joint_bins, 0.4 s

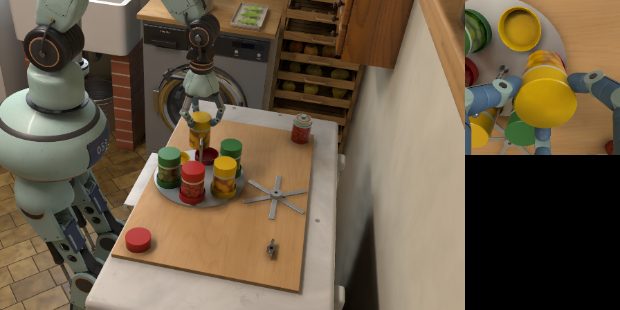R joints 0 13 125 1 37 -59, 385 2 154, 1 1 -100, 53 85 1, 50, tips 0 -30 145, 30 18 146, -30 17 146. Torso joints 314. Base. Camera 632 -1138 885, -11 80 -59, 98 18 8

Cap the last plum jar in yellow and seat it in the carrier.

145 109 156 131 119 108 63 128 128 128 128 128 128 128 128 128 128 128 128 128
